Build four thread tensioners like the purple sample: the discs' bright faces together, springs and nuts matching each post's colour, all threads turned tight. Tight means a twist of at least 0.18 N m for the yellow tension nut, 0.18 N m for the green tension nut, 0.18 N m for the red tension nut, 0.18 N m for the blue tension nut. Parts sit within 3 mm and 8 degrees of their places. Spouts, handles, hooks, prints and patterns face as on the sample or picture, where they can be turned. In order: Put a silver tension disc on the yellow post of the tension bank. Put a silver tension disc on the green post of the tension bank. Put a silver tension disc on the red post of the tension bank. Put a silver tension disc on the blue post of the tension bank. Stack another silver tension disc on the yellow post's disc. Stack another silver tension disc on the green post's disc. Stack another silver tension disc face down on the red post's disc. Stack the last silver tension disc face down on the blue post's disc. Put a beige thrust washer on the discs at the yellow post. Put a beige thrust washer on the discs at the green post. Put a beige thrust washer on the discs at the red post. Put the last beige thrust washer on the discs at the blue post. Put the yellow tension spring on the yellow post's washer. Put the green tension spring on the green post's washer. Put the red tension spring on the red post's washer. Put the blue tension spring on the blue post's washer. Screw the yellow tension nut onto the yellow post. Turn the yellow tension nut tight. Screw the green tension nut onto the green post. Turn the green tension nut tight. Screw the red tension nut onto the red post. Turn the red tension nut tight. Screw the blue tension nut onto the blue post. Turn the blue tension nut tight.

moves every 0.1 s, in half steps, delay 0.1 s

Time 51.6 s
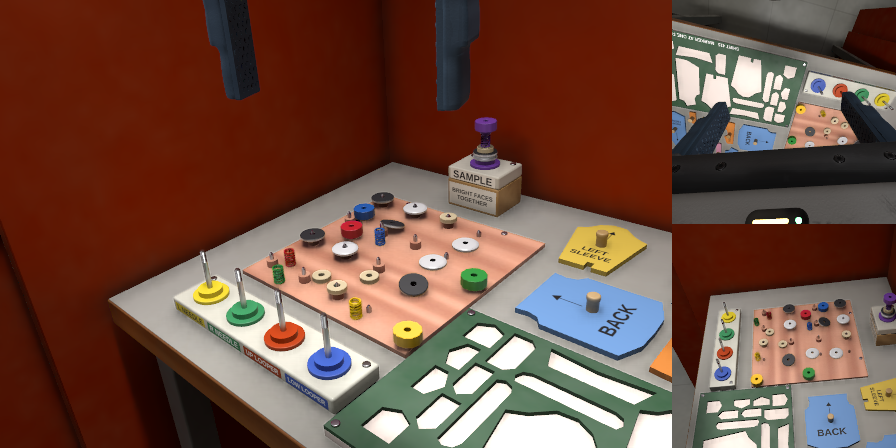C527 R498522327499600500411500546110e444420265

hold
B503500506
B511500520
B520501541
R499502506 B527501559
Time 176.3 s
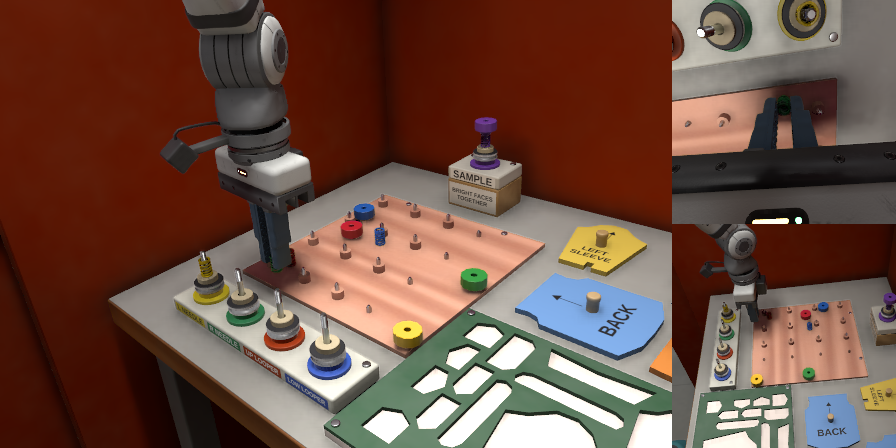C527 R475582398500600500433499575012e461447344

R478434435498494500500
R475456422498494500500
R476480425498494500500
R483502450
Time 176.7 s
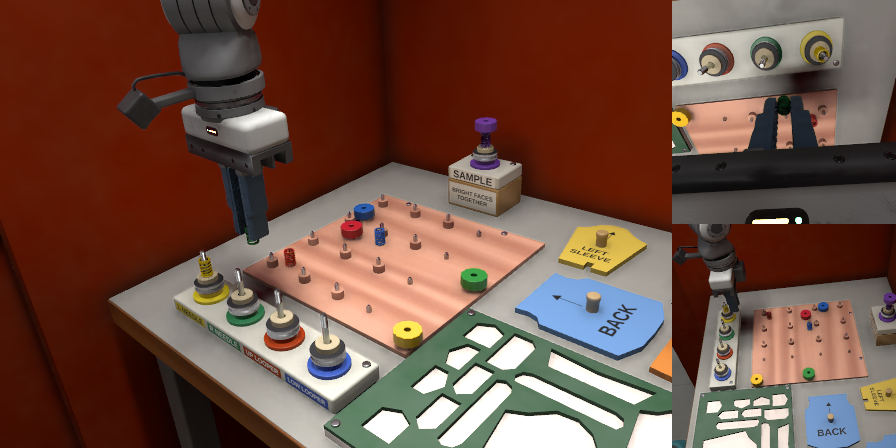C527 R470570384500600500431500572012e457436330

R491512475
R496510491
hold
hold
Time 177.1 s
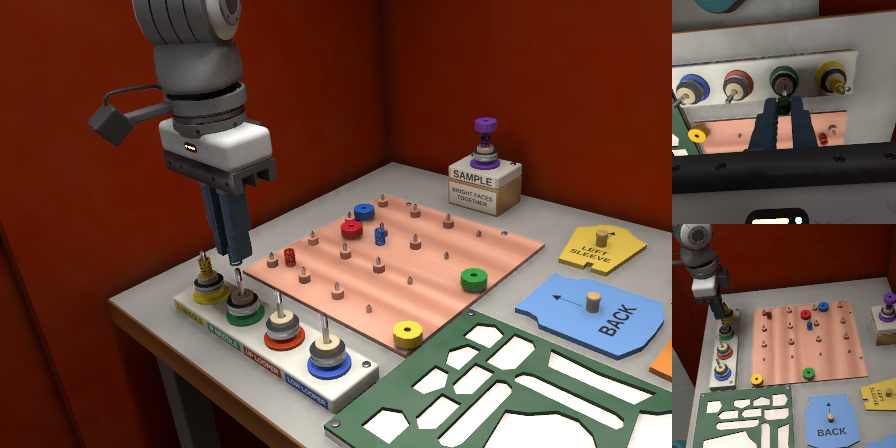C527 R469572379500600499430500571012e456435330

hold
hold
R500502500
R500506500
R500508500
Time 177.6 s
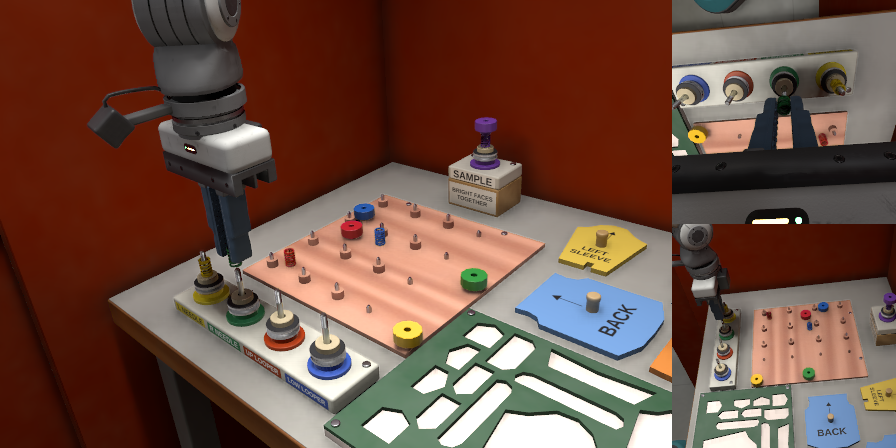C527 R469573379500600499430500571012e456436330

R500510500
R500510500
R500510500
R500510500
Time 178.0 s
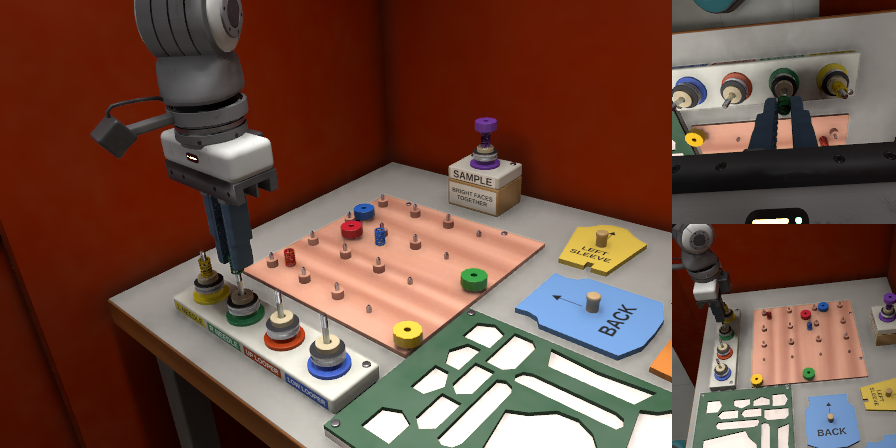C527 R469575379500600499430500571012e457437332

R500510500
R500510500
R500510500
R500512498
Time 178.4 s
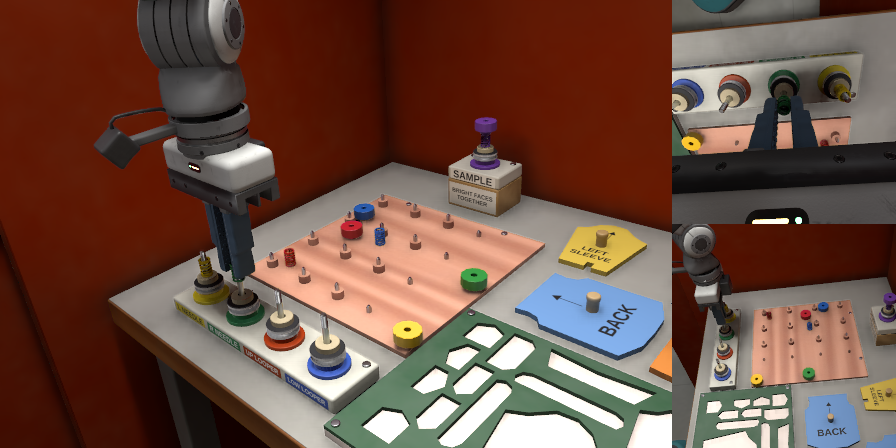C527 R469577379500600499430500571012e457438334

R500512498
R500510500
R500510500
R500510500
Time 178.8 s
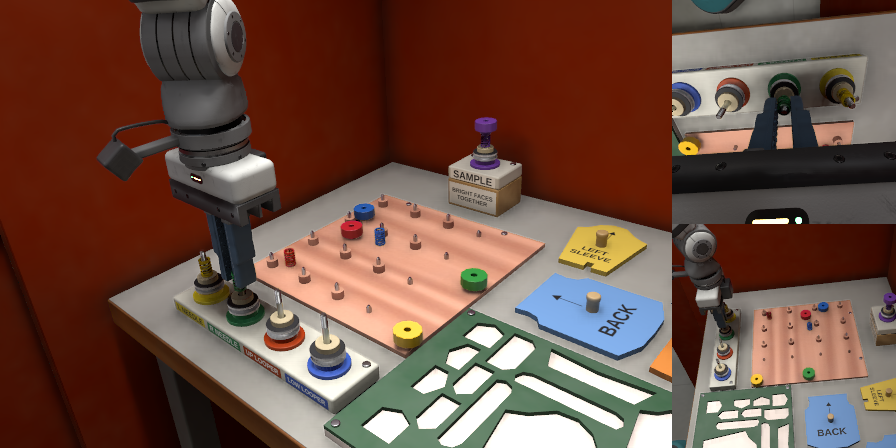C527 R469580379500600499430500571012e458439336

R500508500
R500504500
hold
R500500500
hold
R500500500500500500510
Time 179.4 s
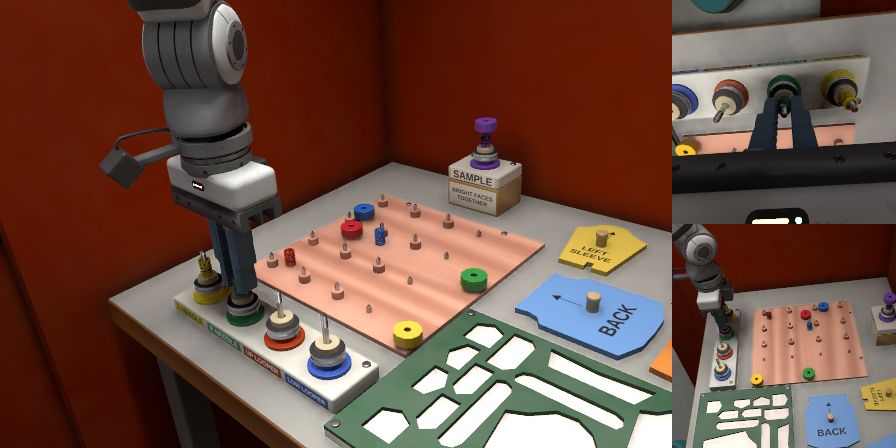C527 R469581379500600499430500571012e458440336

hold
hold
hold
R500498500
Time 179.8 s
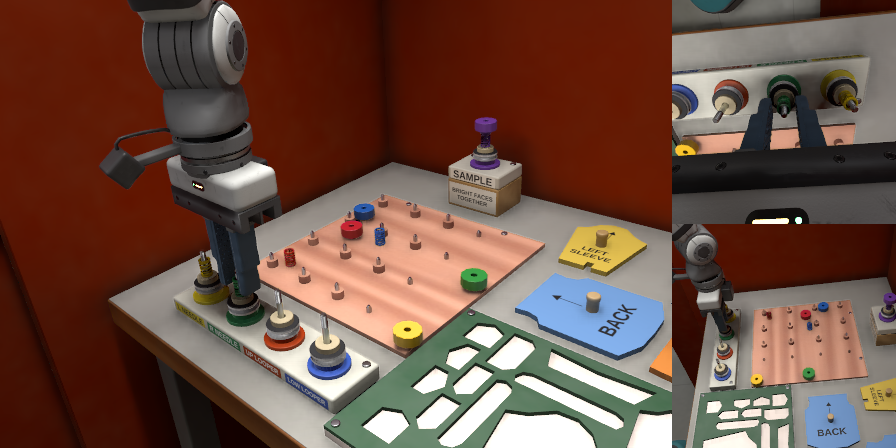C527 R469581379500600499430500571022e458440336

R500488500
R501476504500502500500
R507466521500512500500
R516468544500522500500
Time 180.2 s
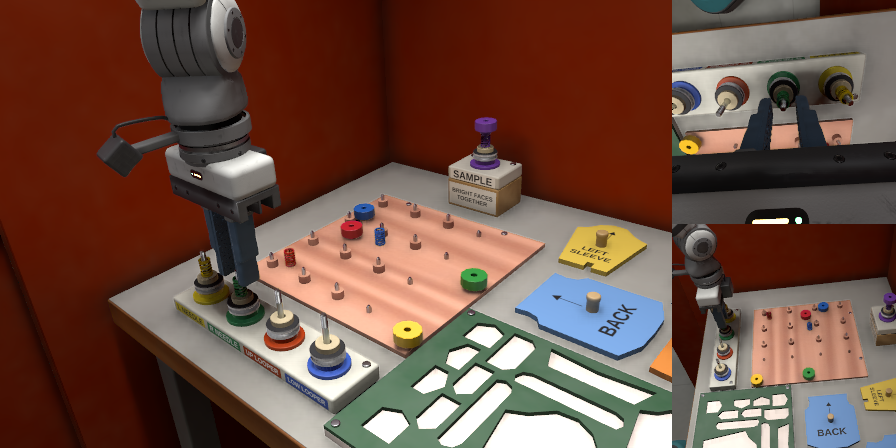C527 R469576381500600500433500574022e457438334

R522488563500530500500
R524508573500536500500
R525518576500536500500
R524524575502536500500
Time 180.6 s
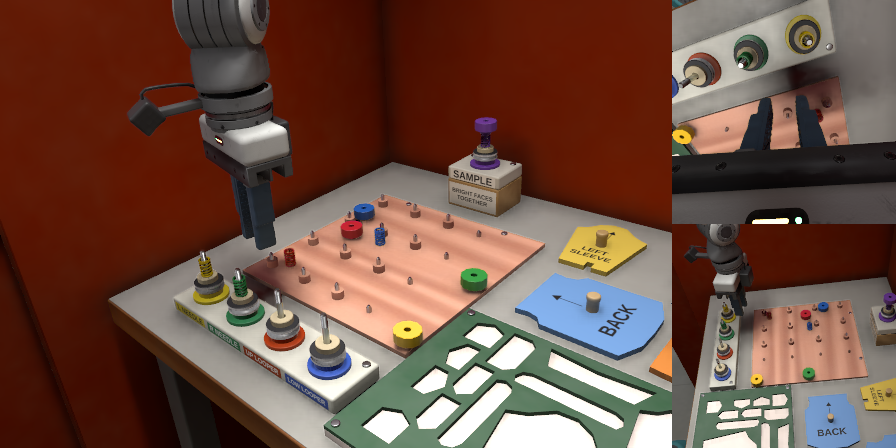C527 R474576396499600499453500588022e460444341

R523532567502534500500
R518536555502530500500
R509532533500520500500
R503524512500510500500
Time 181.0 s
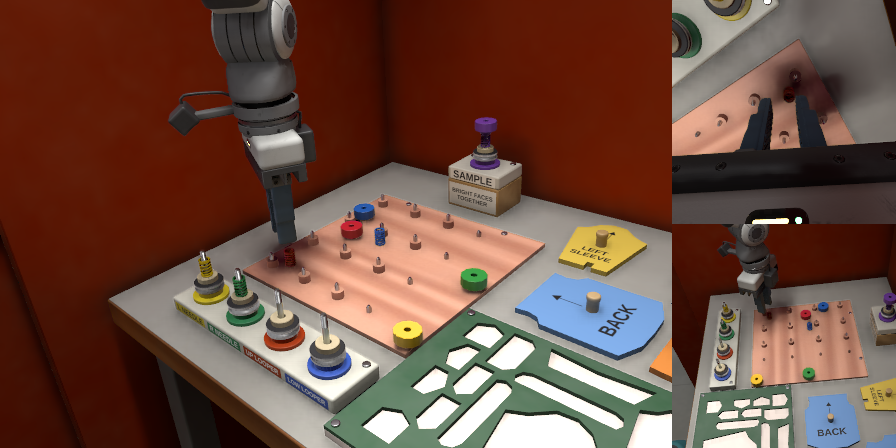C527 R478584408499600499473501596022e463454350

R500512502502504500500
hold
hold
R500504498
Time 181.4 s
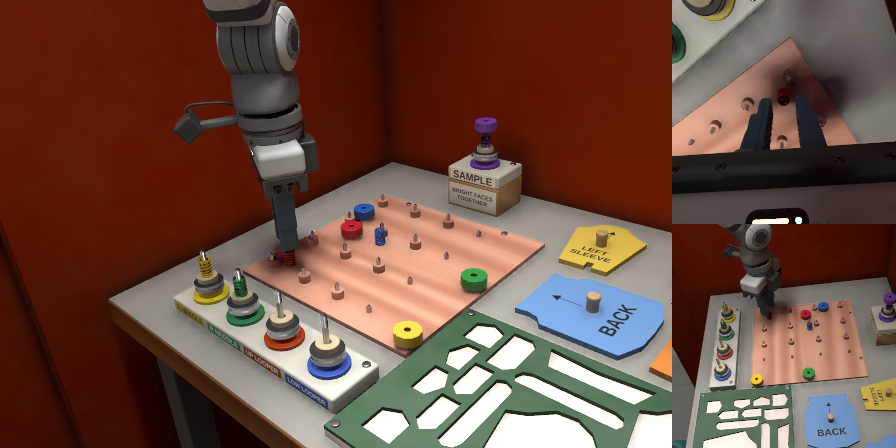C527 R478585408500600500475500597022e463455351

R500510500
R500516500
R500520500
R500518500
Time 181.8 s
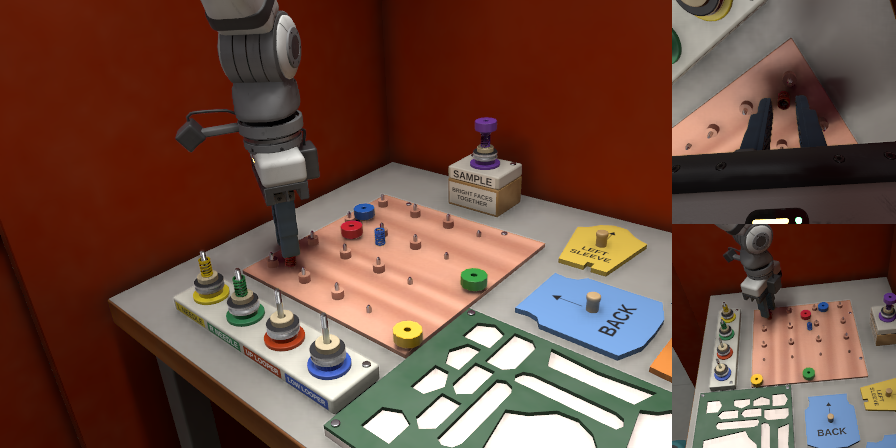C527 R478589408500600500475500597022e463457353

R500512500
hold
hold
R500500500500500500487
hold
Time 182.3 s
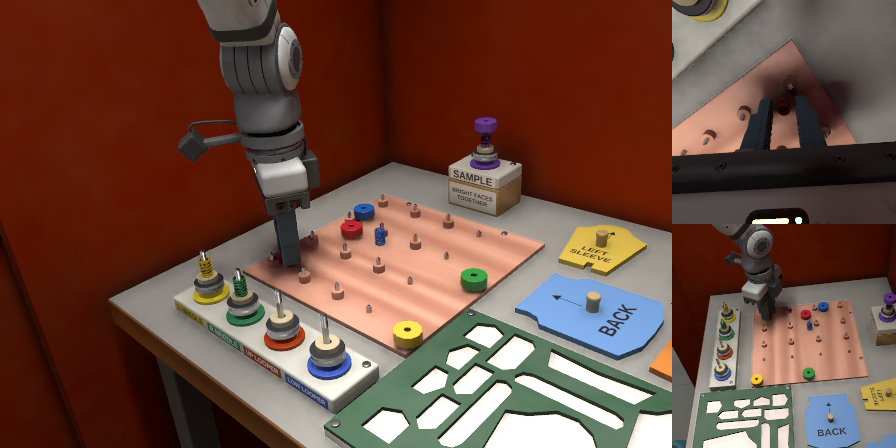C527 R478590408500600500475500597022e463458353

hold
hold
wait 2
R500498500500500500497
R500490500500500500497
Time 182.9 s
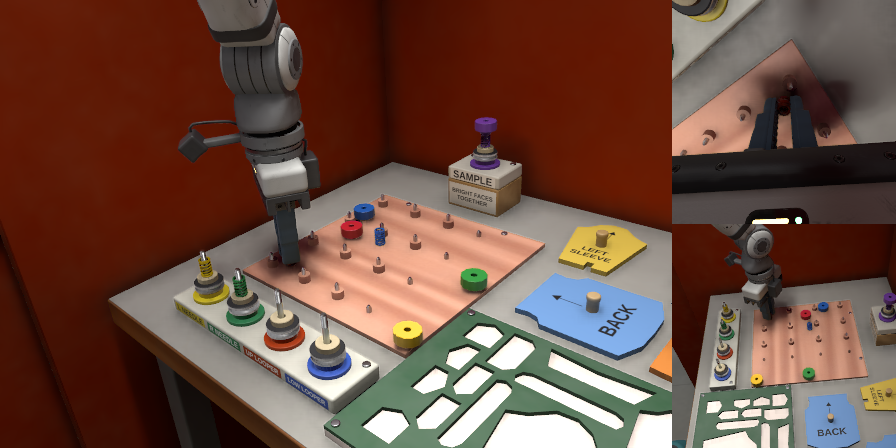C527 R478590408500600500475500597012e463458353

R500476498500500500497
R499458494500496500497
R499442488500490500497
R503436465500480500497
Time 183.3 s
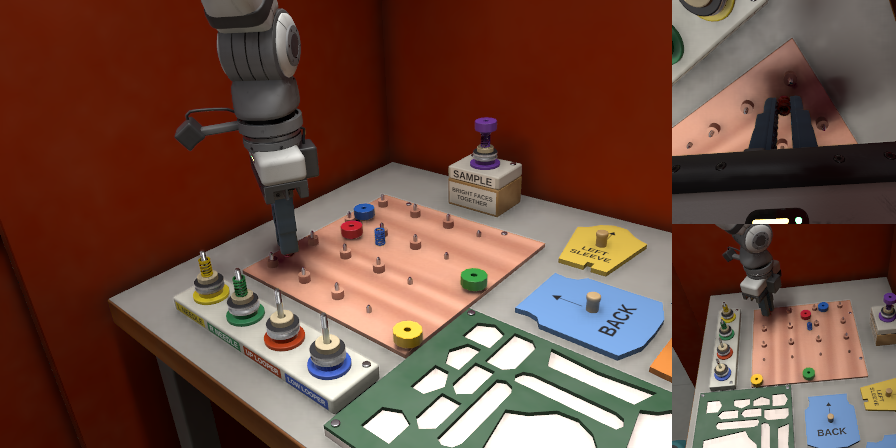C527 R478584408500600500473500596012e462452349

R503438438498472500497
R504454415498468500497
R504470405500468500497
R504480403500468500497
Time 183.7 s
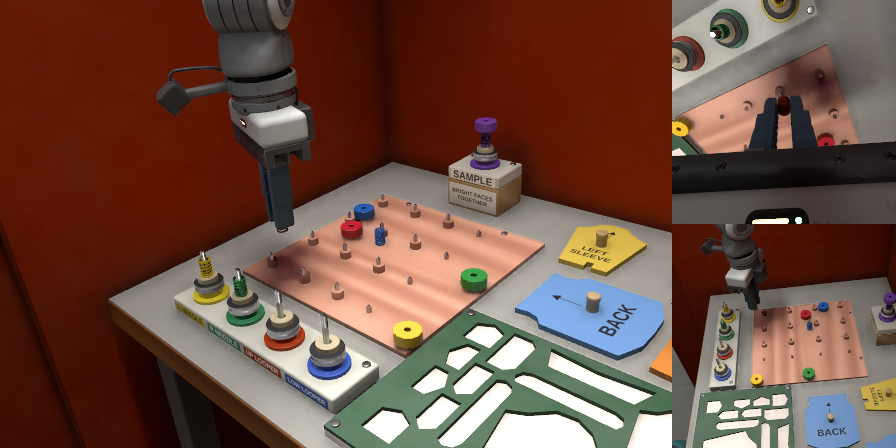C527 R479572393499600500453500588012e462440335

R504486403498468500497
R503494411498470500497
R502500426500476500497
R502508451500484500497
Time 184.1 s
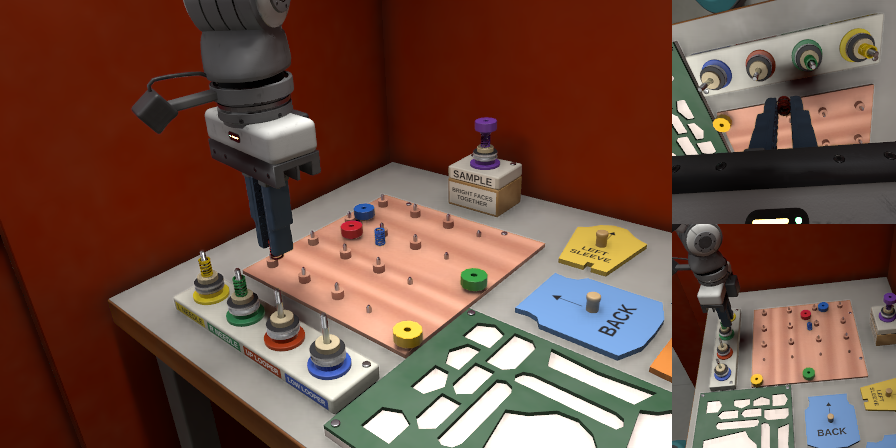C527 R479570373499600500434499575012e461433324

R501512475498490498497
R500510492498496498497
R500504498500500500497
R500500500500500500497
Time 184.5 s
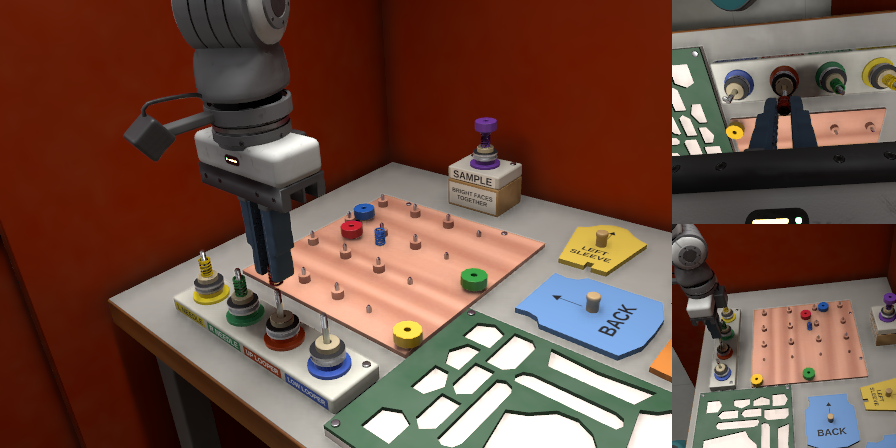C527 R479572368500600500429500571012e462433324

R500498500500500500497
R500500500500500500497
R500504500500500500497
R500506500500500500497
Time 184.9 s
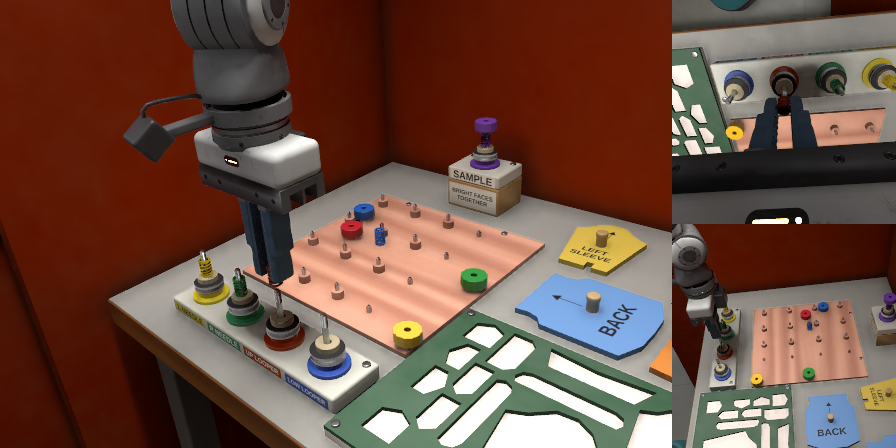C527 R479572368500600500429500571012e462433324

R500508502500500500497
R500510500500500500497
R500510500500500500497
R500510500500500500497
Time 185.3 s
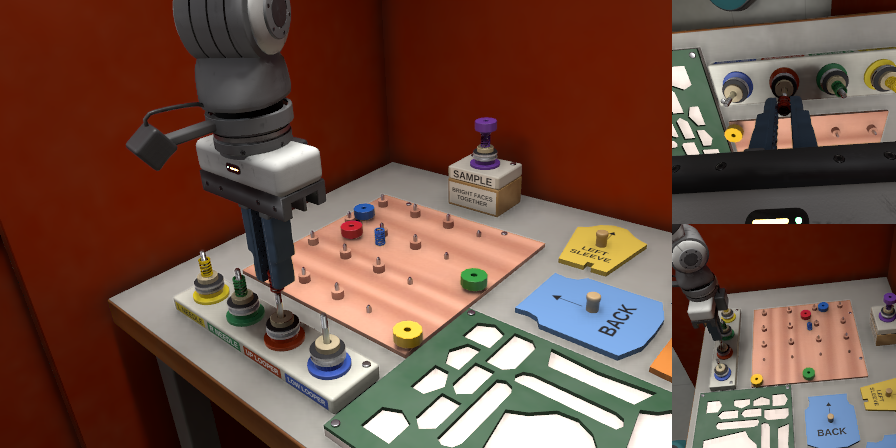C527 R479574368500600500429500571012e463434326

R500510500500500500497
R500510500500500500497
R500510500500500500497
R500510500500500500497
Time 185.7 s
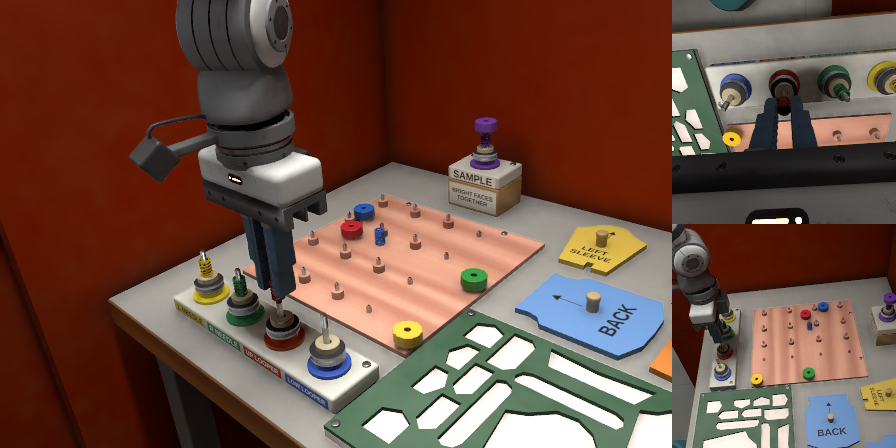C527 R479576368500600500429500571012e463435328

R500510500500500500497
R500510500500500500497
R500512500500500500497
R500512500500500500497
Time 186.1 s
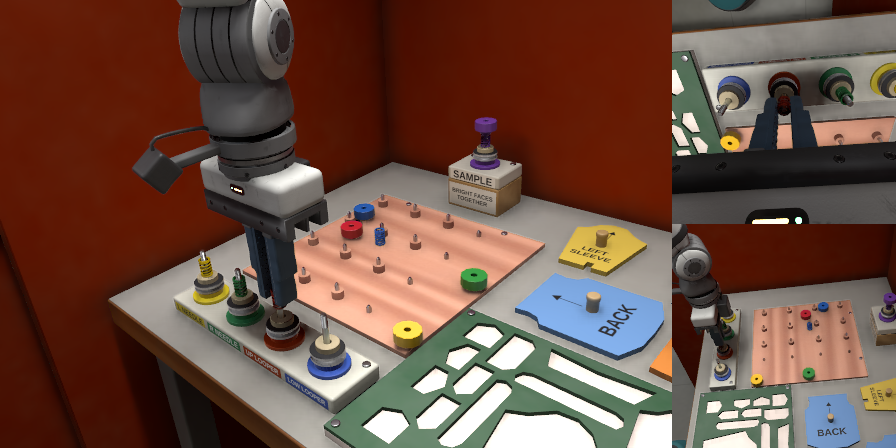C527 R479579368500600499429500571012e464437330

R500510500500500500497
R500508500500500500497
R500506500500500500497
R500502500500500500497
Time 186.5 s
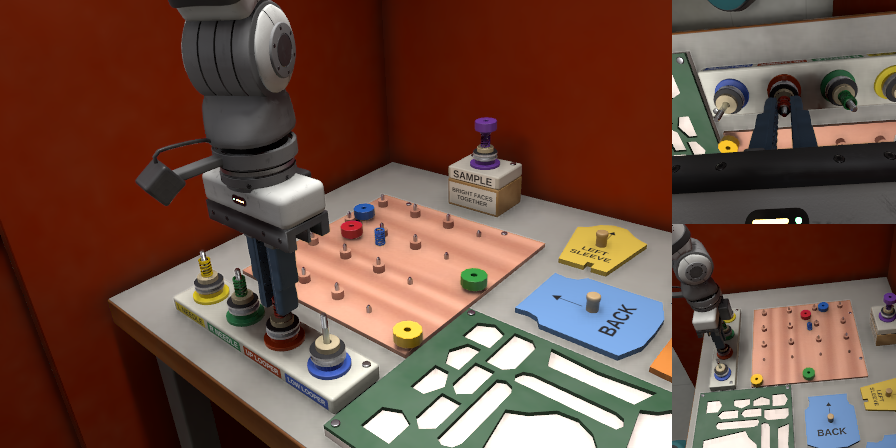C527 R479581368500600499429500571012e465438331

R500500500500500500505
hold
R500500498500500500510
hold
R500500500
hold
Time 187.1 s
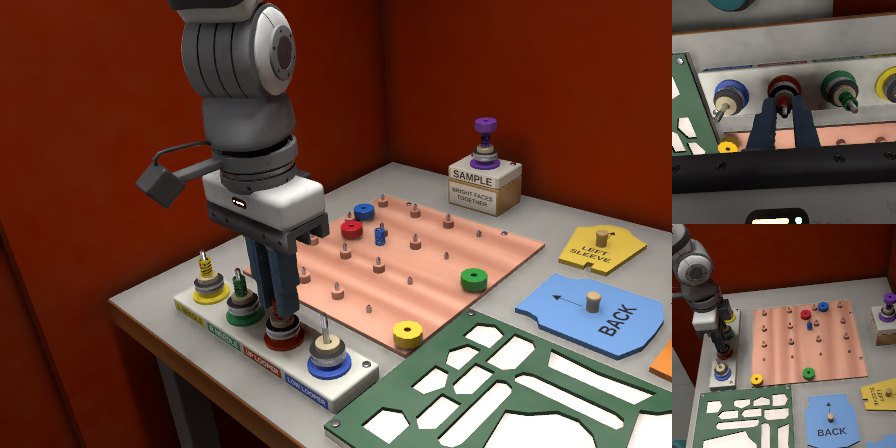C527 R479581368500600499429500571022e465438331

R500498500
R500490500
R502478502
R510466516500498500500
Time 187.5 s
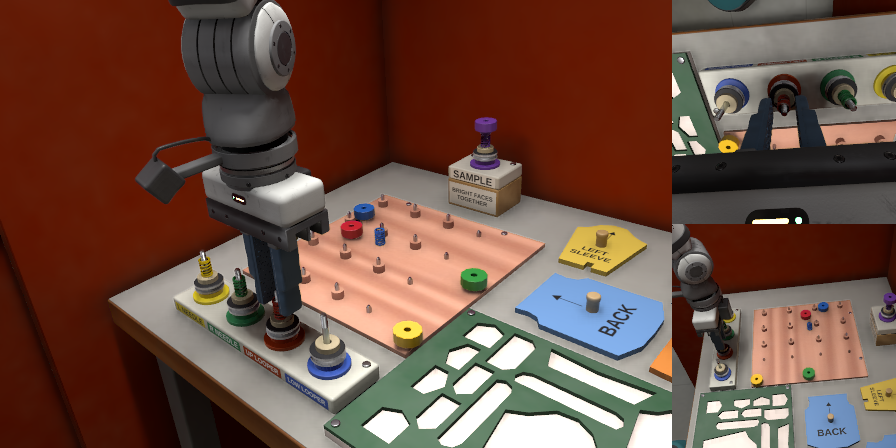C527 R480579368500600499429500571022e464437329

R520462537500496500500
R532478561500494500500
R542498579500492500500
R547510586500490500500
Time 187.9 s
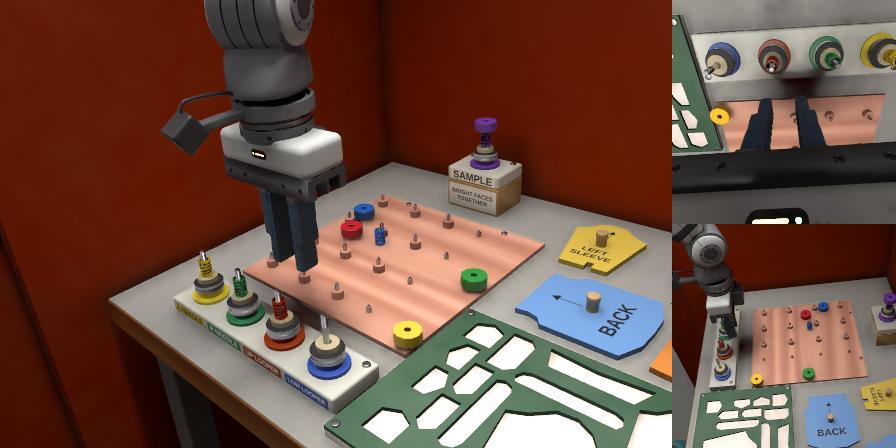C527 R486574380500600499426500568022e466439332

R547514586500490500500
R545514584502490500500
R545514586502490500500
R547514586500490500500
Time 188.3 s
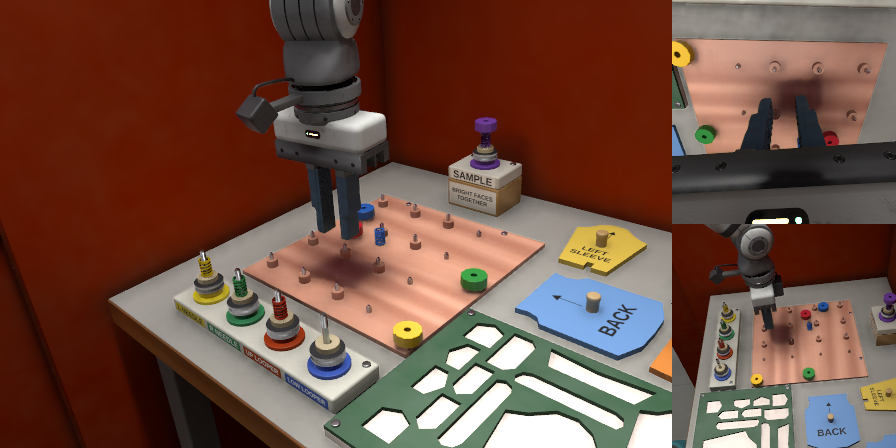C527 R496577399499600500421500562022e472449343

R546518582500492500500
R538524572502492500500
R531530557502492500500
R517528533
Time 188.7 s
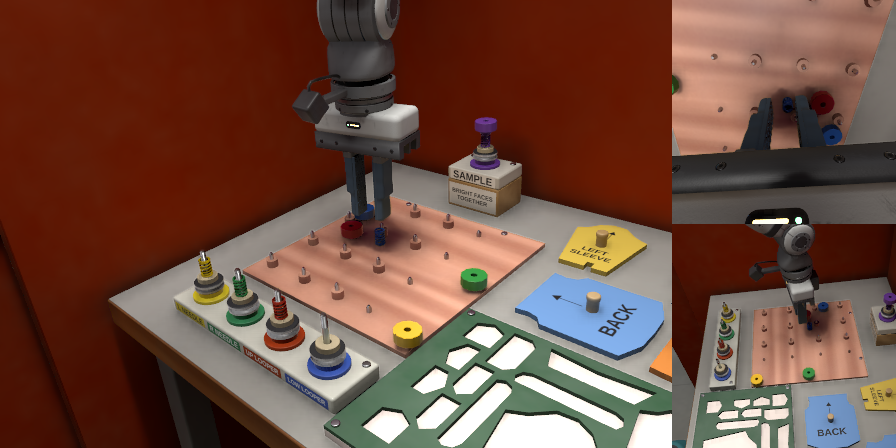C527 R505582415499600499417499556022e477462352

R506524511
R500512502
hold
hold
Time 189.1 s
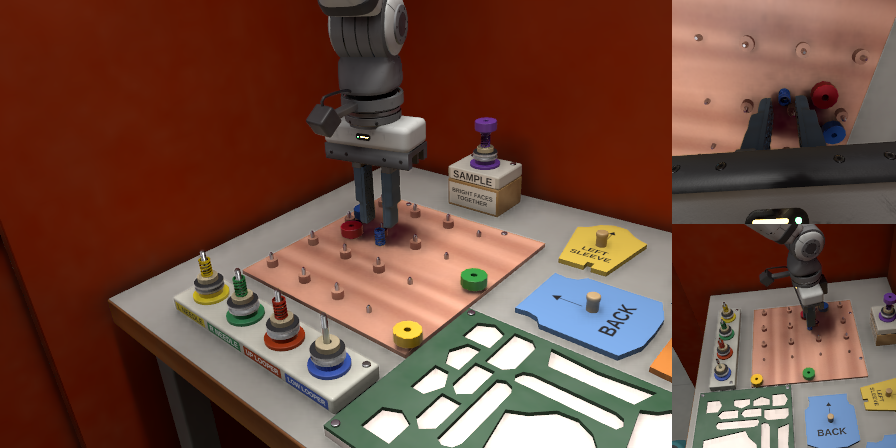C527 R506585417499600500417499556022e478465354

hold
R500504498500498500500
R500508500
R500516500
R498520500
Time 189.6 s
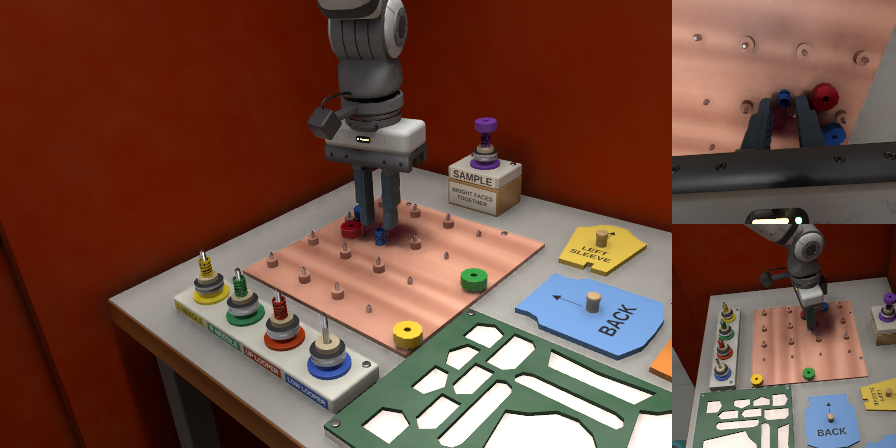C527 R506587417499600500417499555022e478466355

R498518500
R500510500
R500504498
hold
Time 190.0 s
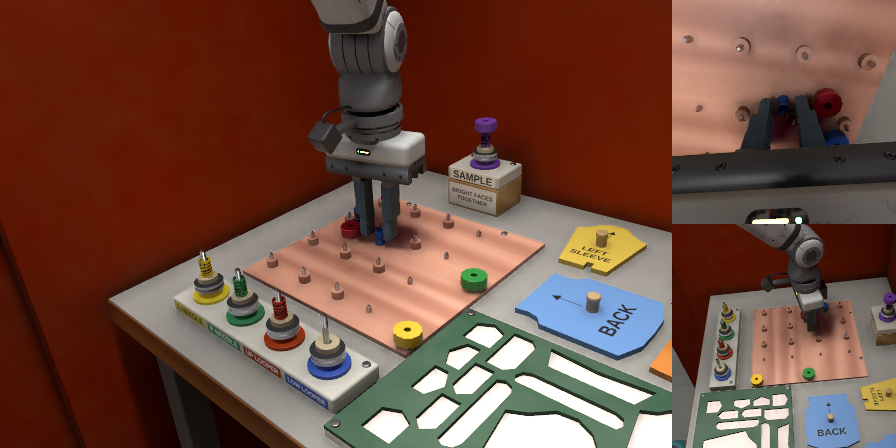C527 R506590417499600500417499555022e478467355

R500500500
R500500500500500500487
hold
hold
hold
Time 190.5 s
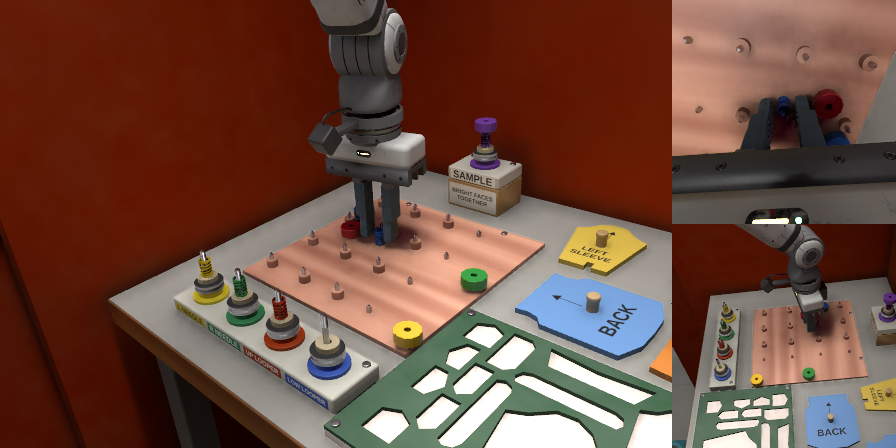C527 R505590417499600500417499555014e478467356

hold
hold
R500498500500500500496
R500490500
R500478500
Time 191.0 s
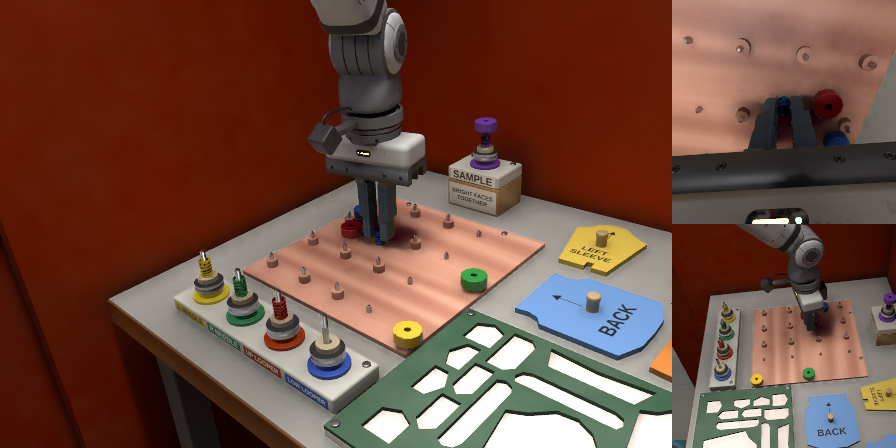C527 R506590417499600500417499555012e478467355

R499458496500502500500
R497442488
R492438465500504500500
R485442440500508500500
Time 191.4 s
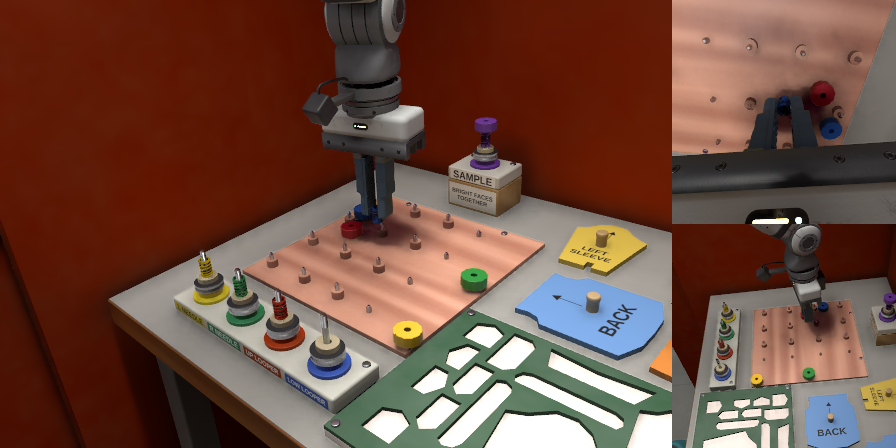C527 R505579413499600500418499557012e476458350

R478456419500510500500
R476472409498508500500
R475484405498508500500
R477490403498508500500
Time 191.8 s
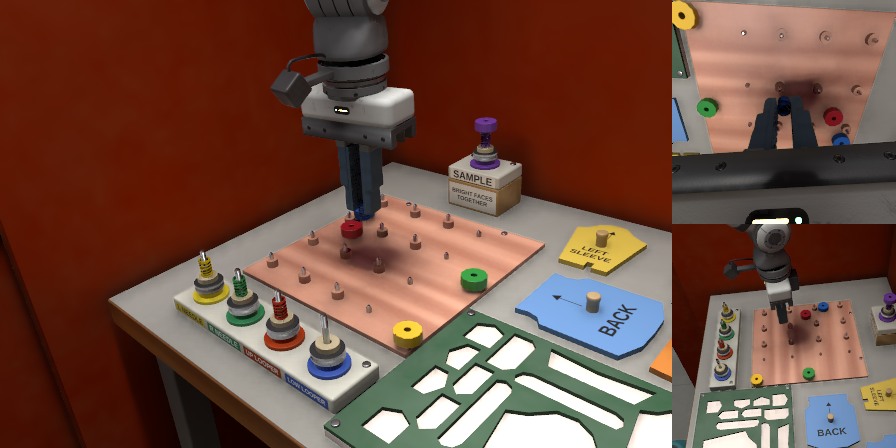C527 R500572395499600500422500562012e472445337

R477492403500508500500
R475492405500508500500
R475492405498510500500
R477492405498510500500
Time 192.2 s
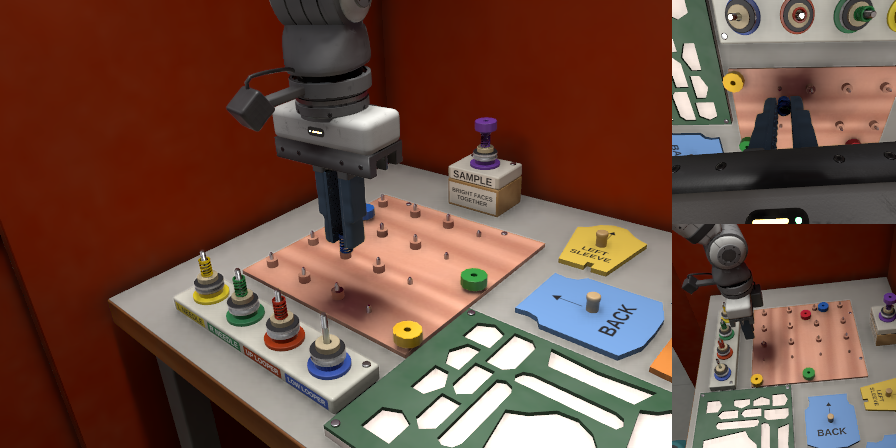C527 R494570373500600500426500567012e469436325

R479496414498508500500
R480502429500506500500
R488510454
R495514477498502500500
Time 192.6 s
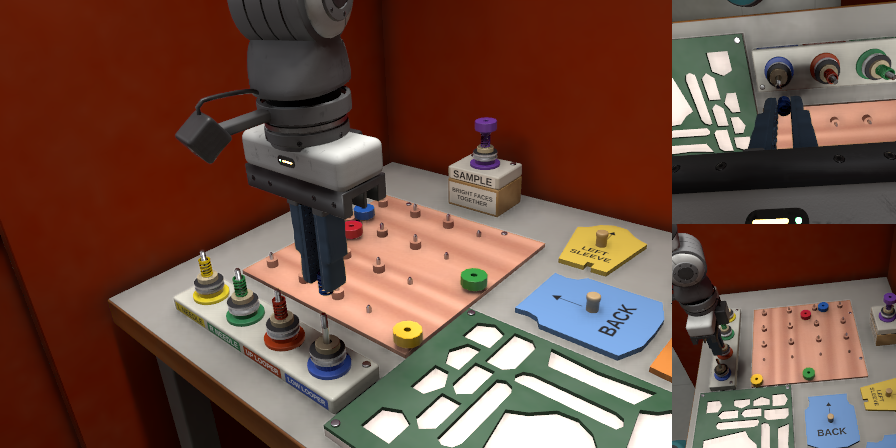C527 R491570358500600500429499571012e467431317

hold
R500504500
hold
hold
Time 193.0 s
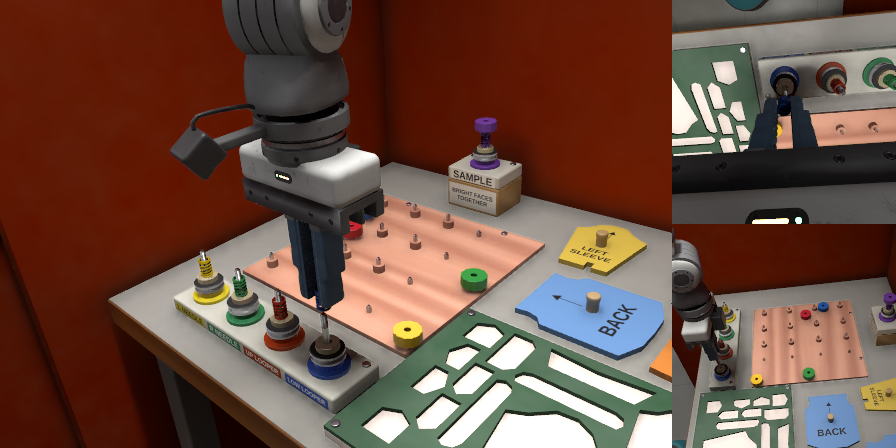C527 R490572357499600499430500571012e468432318

hold
R498502500
R498506500
R498510500
R500510500
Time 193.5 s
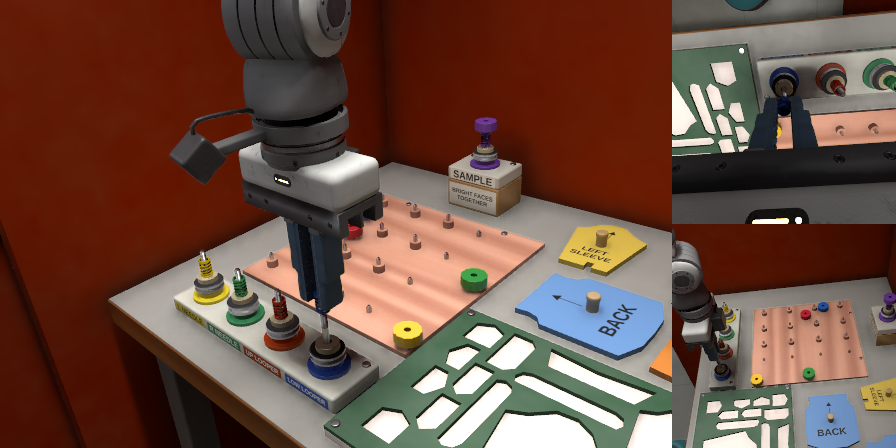C527 R490573357499600499430500571012e468432319

R500510500
R500510500
R500512500
R500512500
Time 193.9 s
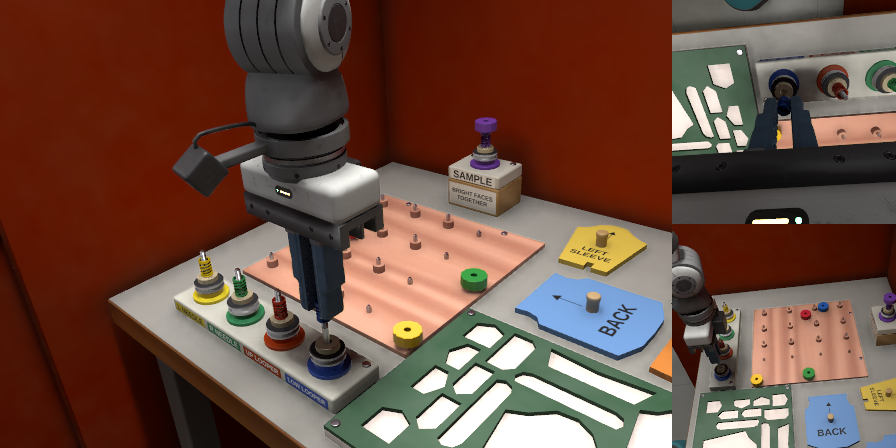C527 R490575357499600499430500571012e469433321

R500510500
R500508500
R500510500
R500512500
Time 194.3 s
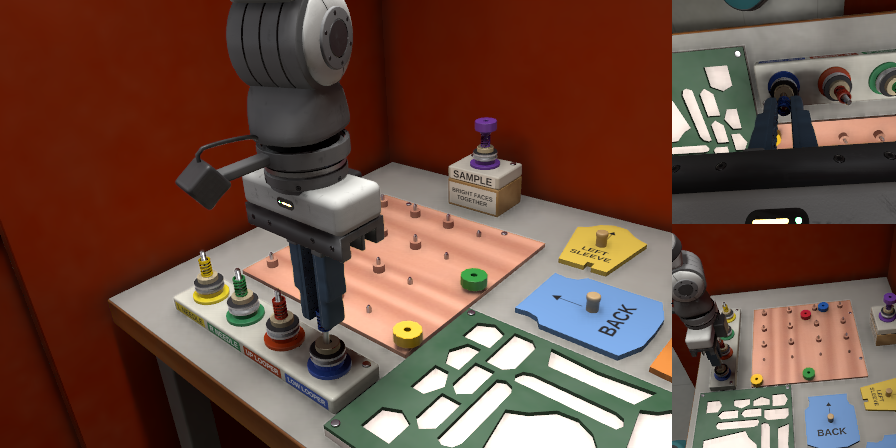C527 R490578357499600499430500571012e470435323

R500510500
R500510500
R500510498
R500510500
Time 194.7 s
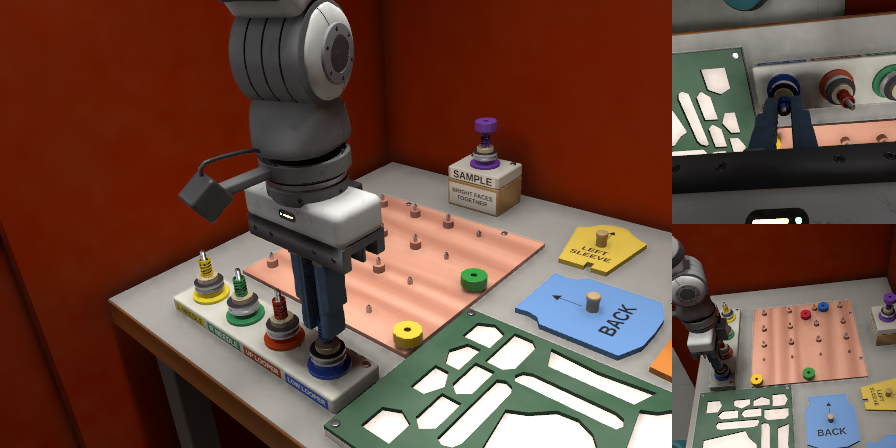C527 R490580357499600499430500571012e471436325

hold
hold
R500500500
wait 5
R500500500500500500510
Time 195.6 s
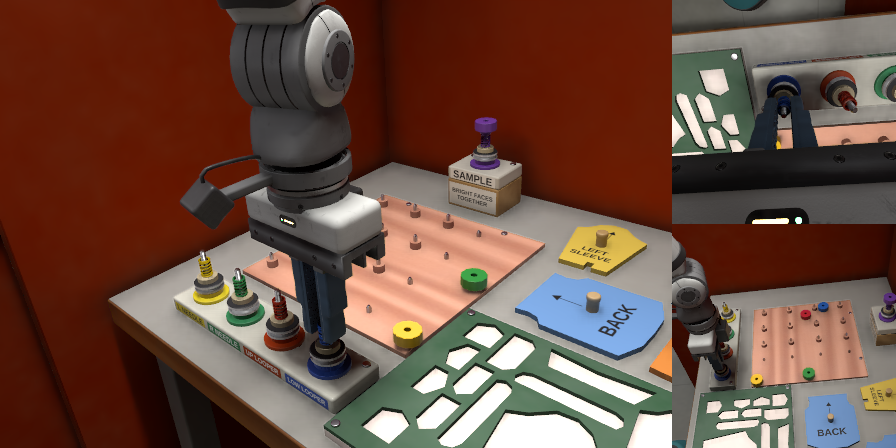C527 R490581357499600499430500571012e472436326

hold
hold
hold
R500494500
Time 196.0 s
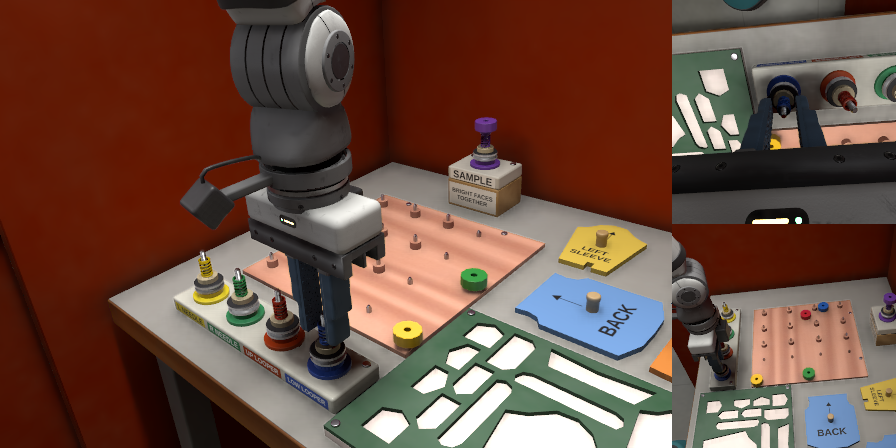C527 R490581357499600499430500571022e472437326

R500484500
R509474504502496500515
R527468513502492500500
R548480524500486500500
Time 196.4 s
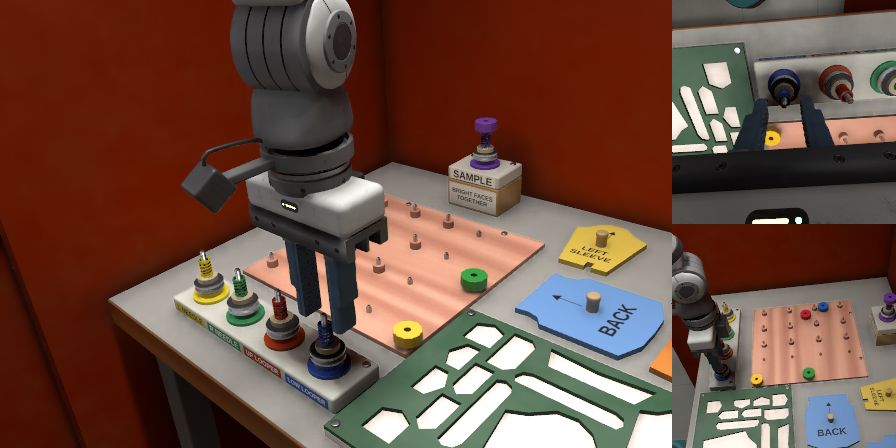C527 R493576358500600500428500569037e471434322

R567508535498480500500
R569530536498480500500
R560540530500482500500
R539538518502486500500
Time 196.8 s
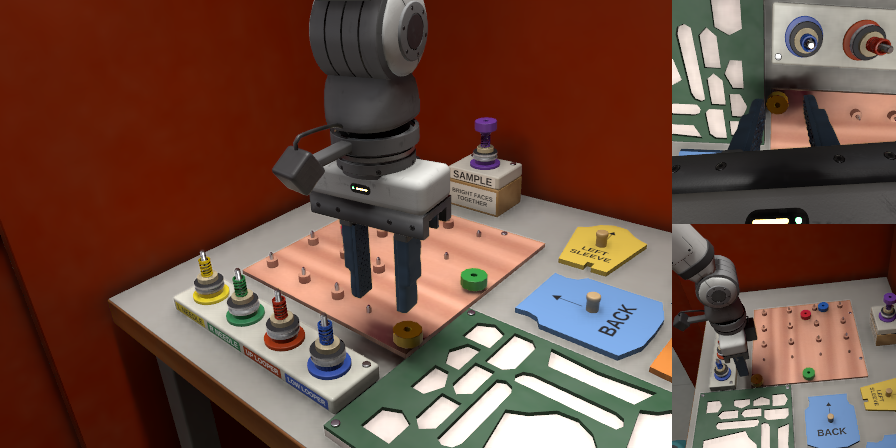C527 R507580366499600499418499558037e480441328

R516532509502490498500
R505520503
hold
hold
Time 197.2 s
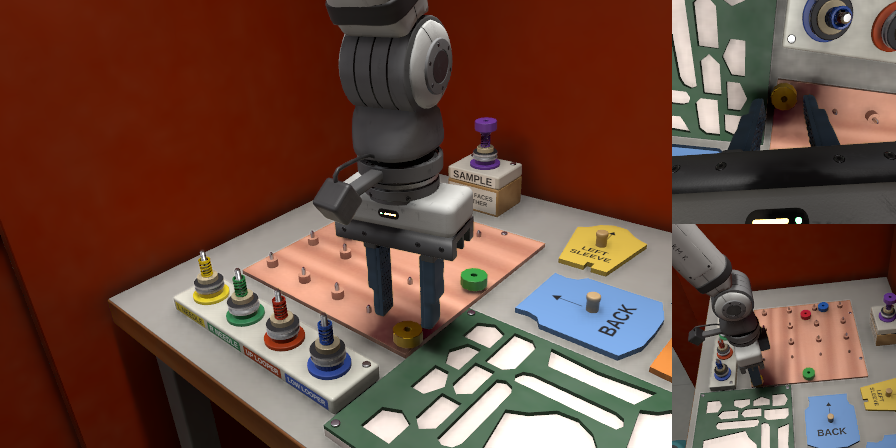C527 R509585367500600500416500554037e483445331

hold
hold
R500504500
R500510500
R500520500
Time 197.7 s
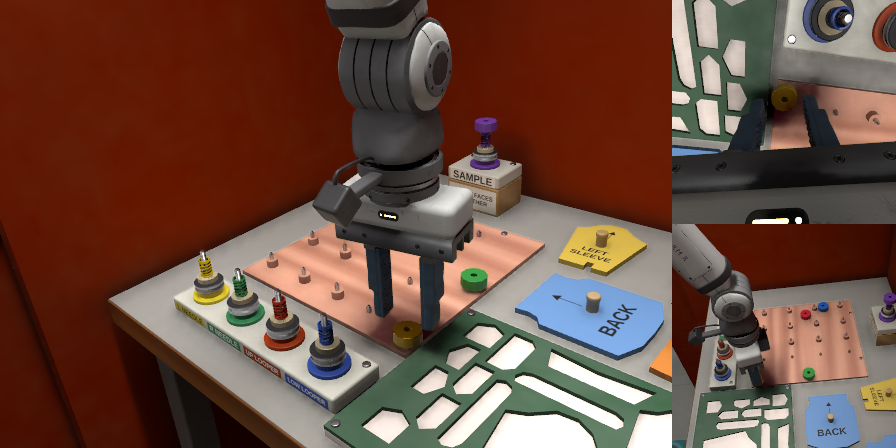C527 R509586367500600500416500554037e483445332

R500526500
R500522500
R500514500
hold
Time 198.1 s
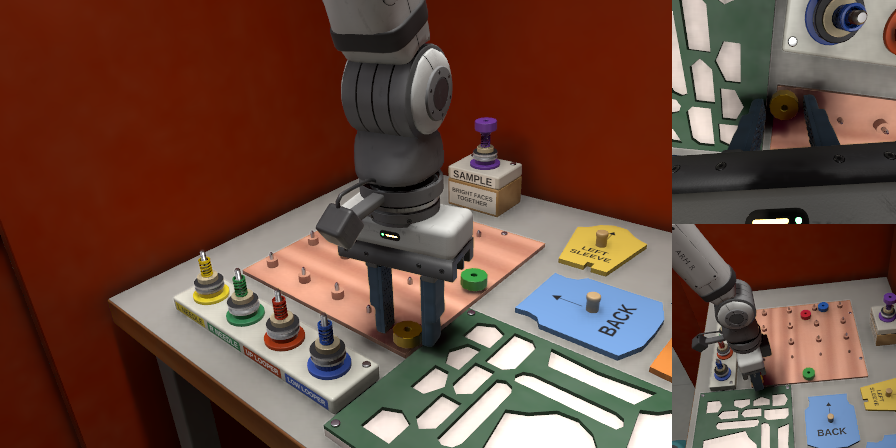C527 R509591367500600500416500554037e485448334

hold
R500500500500500500482
hold
hold
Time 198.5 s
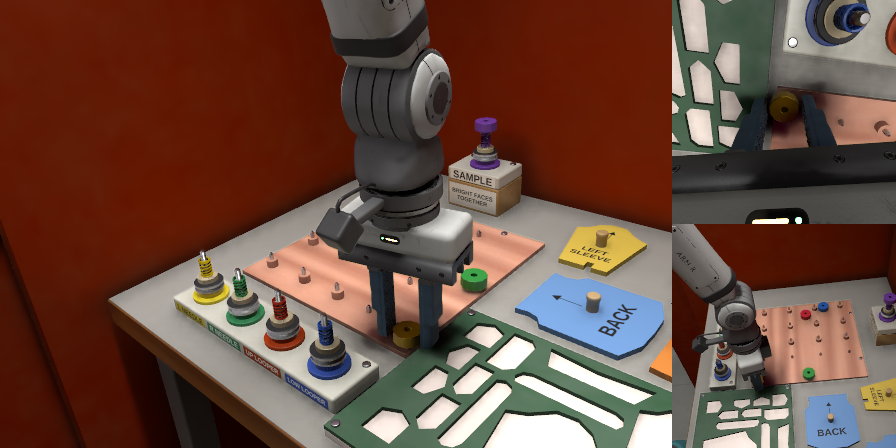C527 R509591367500600500416500554027e485448334

hold
R500498498
R500490498
R498476500500500500490
R496458501500494500500
